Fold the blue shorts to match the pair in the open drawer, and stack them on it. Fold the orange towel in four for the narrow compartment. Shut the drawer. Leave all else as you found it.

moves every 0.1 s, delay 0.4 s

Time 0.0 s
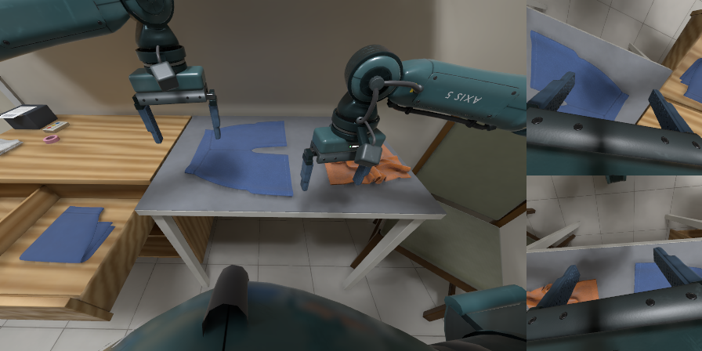C543 R537574322500600499401500486110e609529301 L461553337500600500401500486110e404511290 E492544

hold
E509500
E532501
E565503
E598504
E624505
E637505
E635505
E620505
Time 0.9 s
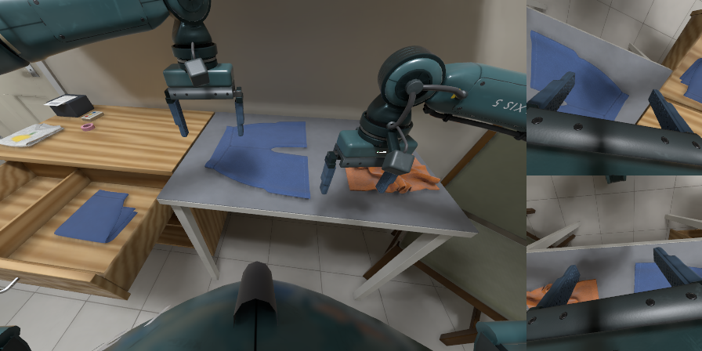C544 R551574315500600499400500502110e618529283 L479553342500600500400500502110e415511305 E501544

E591504
E555502
hold
hold
hold
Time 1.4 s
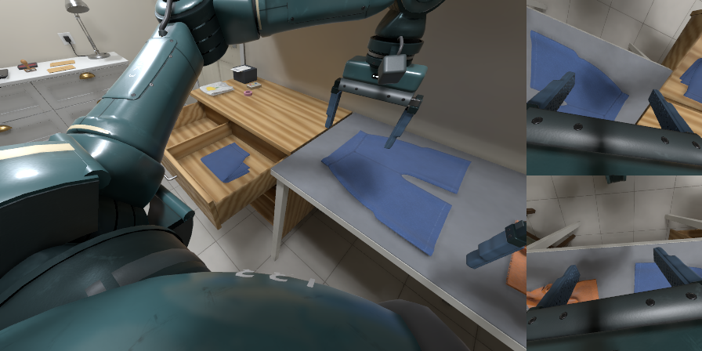C545 R590574269499600500421500561110e626528204 L548553334500600500420500561110e474510342 E538545

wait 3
E499500
E483499
E455496
E420493
E390490
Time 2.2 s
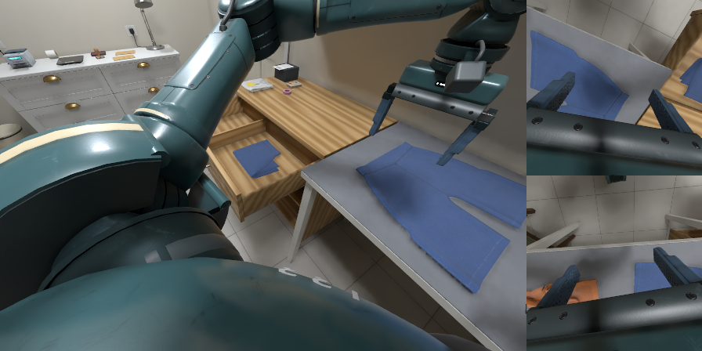C545 R596573251499600500434500575110e618528180 L567553323500600500434500575110e496510345 E549546

E372489
E368489
E381490
E407492
E443495
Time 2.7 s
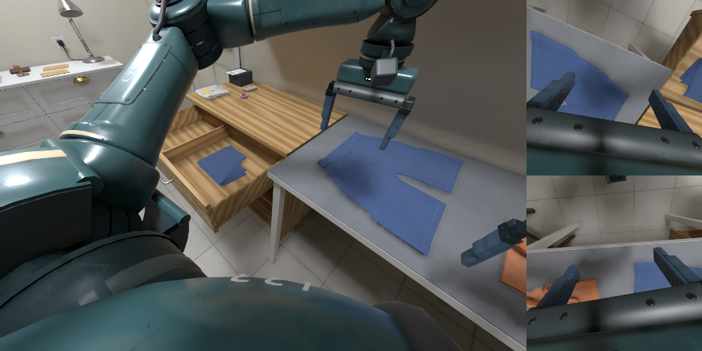C544 R589574271499600500420500559110e626528206 L546553335500600500419500559110e472510341 E536545

hold
hold
hold
hold
hold
